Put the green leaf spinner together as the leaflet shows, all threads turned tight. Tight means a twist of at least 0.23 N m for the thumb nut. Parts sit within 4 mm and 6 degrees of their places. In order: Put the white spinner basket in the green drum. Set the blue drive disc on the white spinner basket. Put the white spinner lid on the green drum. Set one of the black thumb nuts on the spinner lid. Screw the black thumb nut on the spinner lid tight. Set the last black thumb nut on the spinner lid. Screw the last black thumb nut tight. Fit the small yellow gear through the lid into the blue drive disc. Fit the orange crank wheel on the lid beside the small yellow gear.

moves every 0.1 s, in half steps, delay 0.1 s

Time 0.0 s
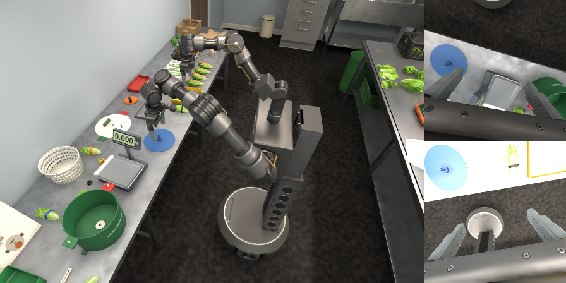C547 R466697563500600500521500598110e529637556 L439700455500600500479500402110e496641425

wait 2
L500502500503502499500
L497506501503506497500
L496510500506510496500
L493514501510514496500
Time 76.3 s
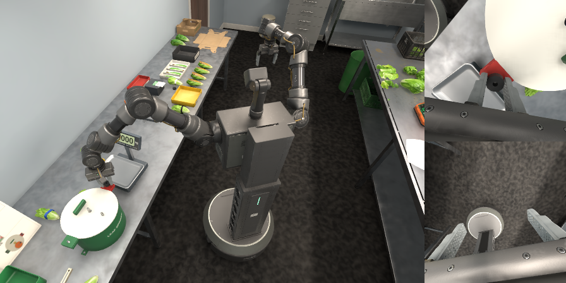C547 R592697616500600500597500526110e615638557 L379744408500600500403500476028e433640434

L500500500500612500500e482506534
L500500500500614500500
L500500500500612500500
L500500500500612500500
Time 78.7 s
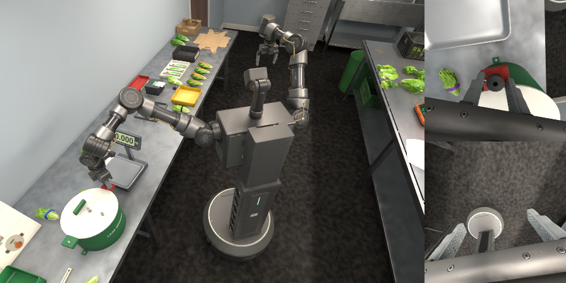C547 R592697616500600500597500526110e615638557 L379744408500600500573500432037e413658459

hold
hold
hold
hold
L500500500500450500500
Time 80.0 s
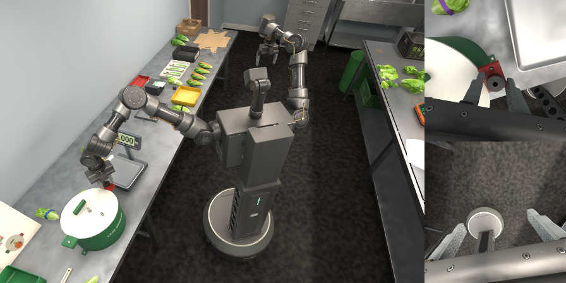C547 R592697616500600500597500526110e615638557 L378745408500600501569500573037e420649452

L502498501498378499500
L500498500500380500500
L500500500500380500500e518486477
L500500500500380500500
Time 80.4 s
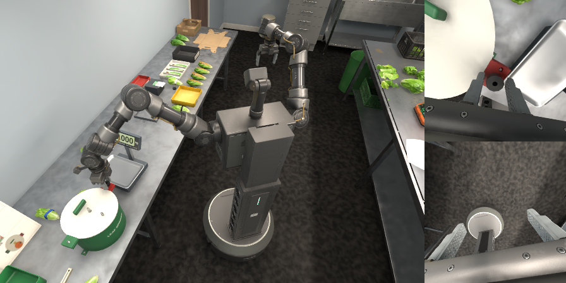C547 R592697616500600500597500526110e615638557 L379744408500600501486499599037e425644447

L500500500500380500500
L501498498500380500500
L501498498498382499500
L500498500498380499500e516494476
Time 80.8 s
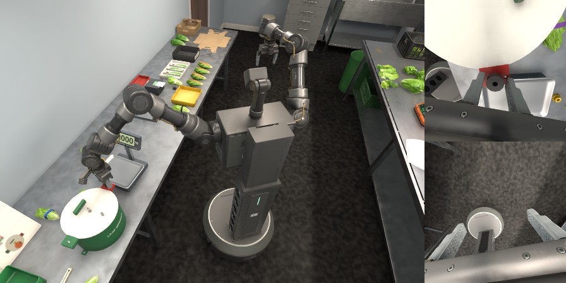C547 R592697616500600500597500526110e615638557 L379744408500600500415500553037e429641441

L502500501500378500500
L500500500500378500500
L500500500500378500500e514498471
L500500500500380500500
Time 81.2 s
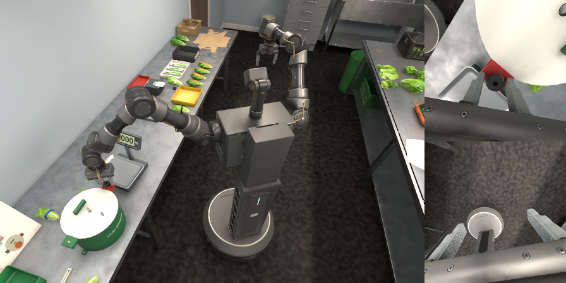C547 R592697616500600500597500526110e615638557 L379744408500600500406500467037e433640434

L500500500500380500500
L500500500500380500500
L500498500500380500500e512506470
L500498500500380500500
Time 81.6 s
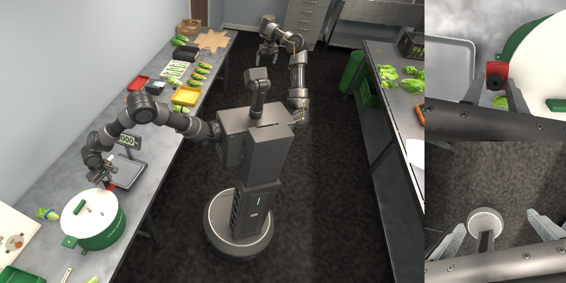C547 R592697616500600500597500526110e615638557 L379744408500600500466500406037e436641427

L500500500500388500462
L500500500500430500500
L500500500500474500500
hold
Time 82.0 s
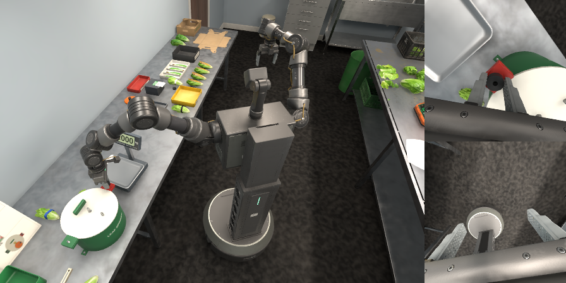C547 R592697616500600500597500526110e615638557 L379744408500600500529500404028e438643421

hold
hold
L500500500500550500500e494492519
L500500500500600500500
L500500500500620500500
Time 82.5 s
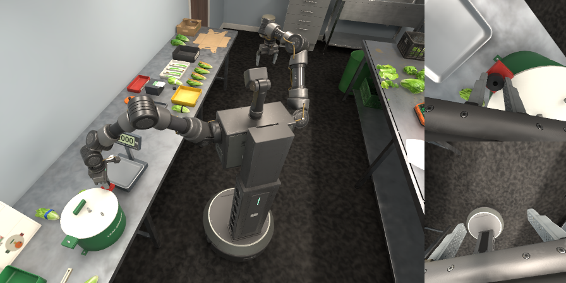C547 R592697616500600500597500526110e615638557 L379744408500600500517500401028e438642422

L500500500500622500500
L500500500500620500500e486494540
L500500500500620500500
L500500500500620500500
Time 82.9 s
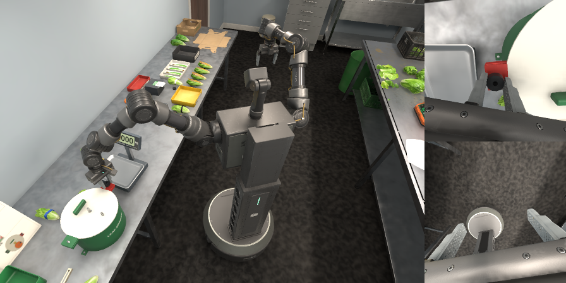C547 R592697616500600500597500526110e615638557 L379744408500600500435500424028e435641429

L500500500500618500500
L500500500500622500500
L500500500500622500500e480504539
L500500500500620500500
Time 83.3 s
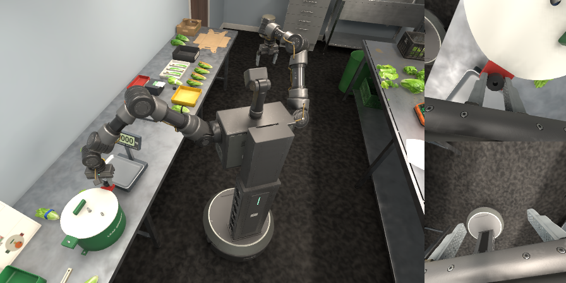C547 R592697616500600500597500526110e615638557 L379744408500600500400500503028e432641436

L500500500500620500500
L500500500499620502500
L500500500499620502500
L500500500500620500500e476514531
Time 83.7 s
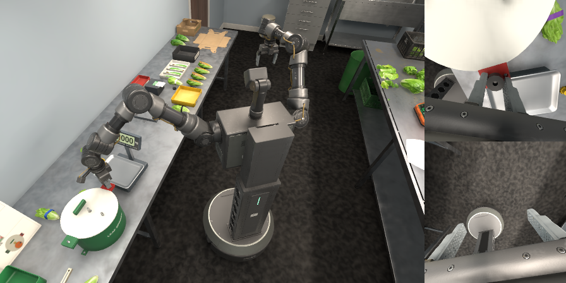C547 R592697616500600500597500526110e615638557 L379744408500600500439500579028e428642443

L500500500500622500500
L500500500500622500500
L500500500500620500500
L500500500500620500500
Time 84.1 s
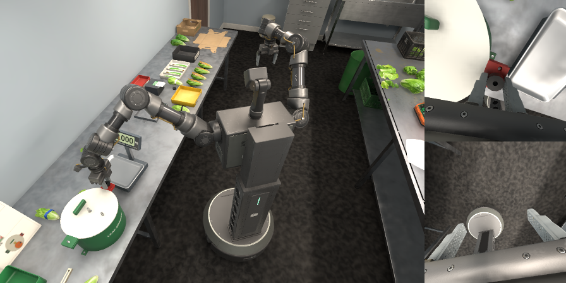C547 R592697616500600500597500526110e615637557 L379744408500600500522500597028e423645449

L500500500500620500500
L500500500500620500500e476526523
L500500500500620500500
L500500500500622500500
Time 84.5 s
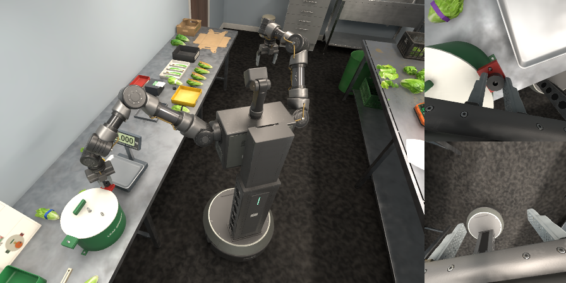C547 R592697616500600500597500526110e615637557 L379744408500600500589500545028e419650454

L500500500500620500500
L500500500500620500500
L500500500500614500510
L500500500500572500500
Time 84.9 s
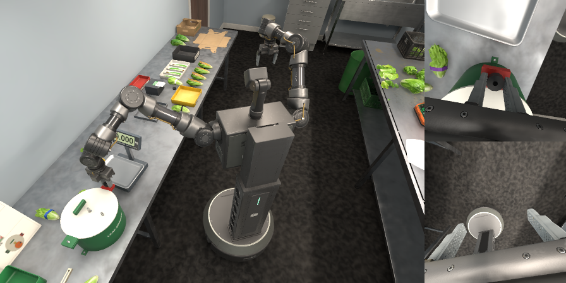C547 R592697616500600500597500526110e615637557 L379745408500600500591500459028e414655457

L502500501500528500500e492512503
hold
hold
hold
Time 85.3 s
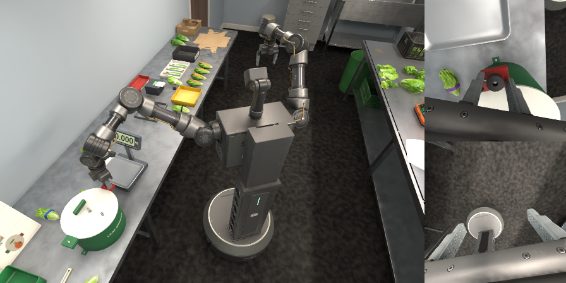C547 R592697616500600500597500526110e615638557 L379745408500600500573500432038e413658459

L500500500500450500500
L500500500500402500500
L500498500500382500500
L501498498500380500500
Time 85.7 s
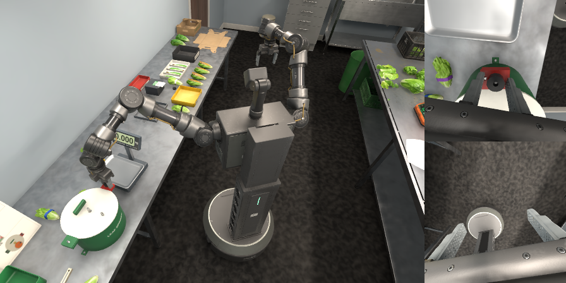C547 R592697616500600500597500526110e615638557 L378745408500600500592500460038e414655458

L500498500500380500500
L502500501500382500500e517480485
L502500501500380500500
L500500500500382500500
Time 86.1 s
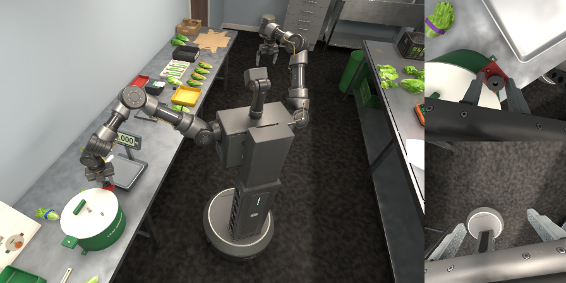C547 R592697616500600500597500526110e615638557 L379744408500600500589500545038e419650454

L500498500500382500500
L500498500500380500500
L501498498498382499500
L500500500498382499500e516486481
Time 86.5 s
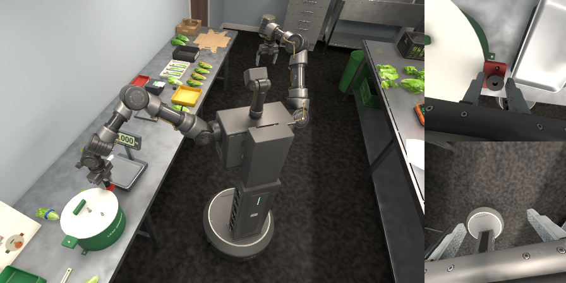C547 R592697616500600500597500526110e615638557 L379744408500600501523499597038e423645449

L500500500500382500500
L500498500499382502500
L500498500500380500500
L500498500500380500500e517492474
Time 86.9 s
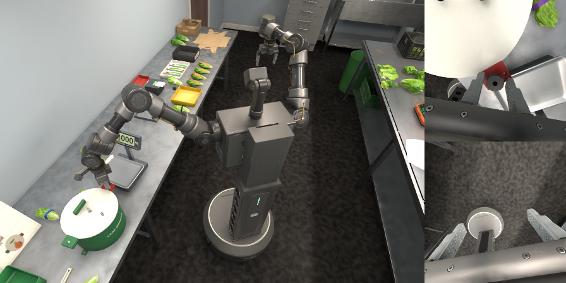C547 R592697616500600500597500526110e615637557 L379744408500600500440500580038e428642443

L500500500500382500500
L500502500500382500500
L500500500500382500500
L503498499500382500500e515498474
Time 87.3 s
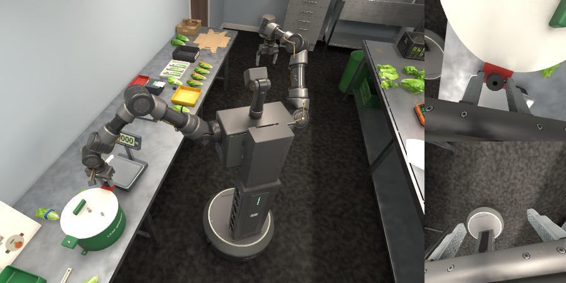C547 R592697616500600500597500526110e615637557 L378744408500600500400500505038e432640437

L502498501500382500500
L500500500501382498500
L500500500501382498500
L500500500500390500461
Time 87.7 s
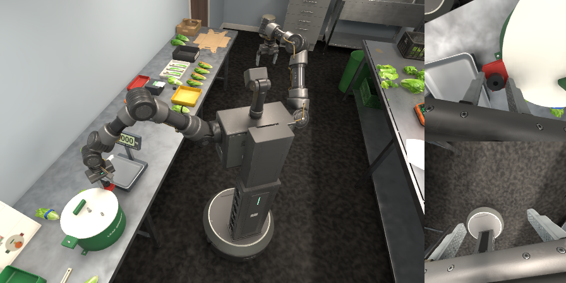C547 R592697616500600500597500526110e615638557 L379744408500600500432500427038e435640430

L500500500500430500500
L500498500500474500500
hold
hold
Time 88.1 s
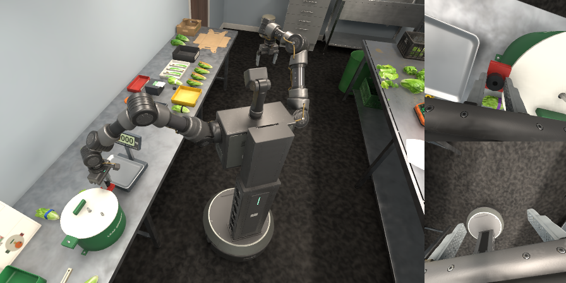C547 R592697616500600500597500526110e615638557 L379744408500600500478500402028e437641425

hold
hold
hold
L500500500500548500500e491494522
L500500500500596500500
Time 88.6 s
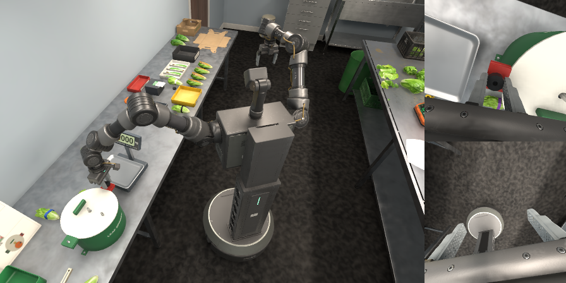C547 R592697616500600500597500526110e615638557 L379744408500600501475501403027e437641425

L500500500498618499500
L500500500500620500500
L500500500499620502500
L500500500499618502500e484500539
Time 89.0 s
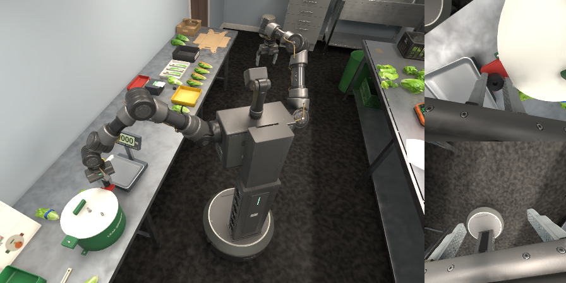C547 R592697616500600500597500526110e615637557 L379744408500600500410500456027e434640432

L500500500500618500500
L500500500499618502500
L500500500499618502500
L500500500499618502500
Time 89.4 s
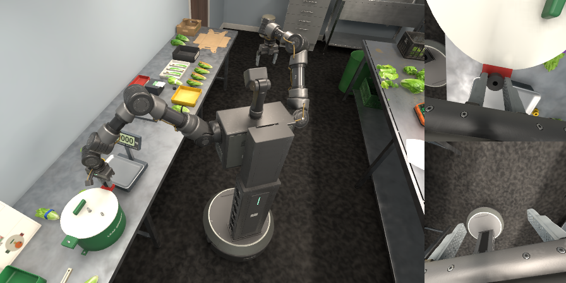C547 R592697616500600500597500526110e615638557 L379744408500600500408500540027e430641439

L500500500499618502500e477510534
L500500500499620502500
L500500500500620500500
L500500500500620500500
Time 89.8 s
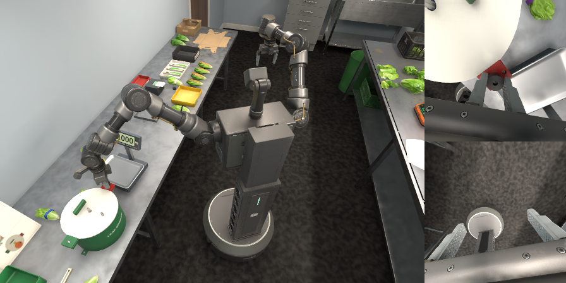C547 R592697616500600500597500526110e615637557 L379744408500600500471500596027e426643446

L500500500500620500500
L500500500500620500500
L500500500502618501500e477524525
L500500500500618500500
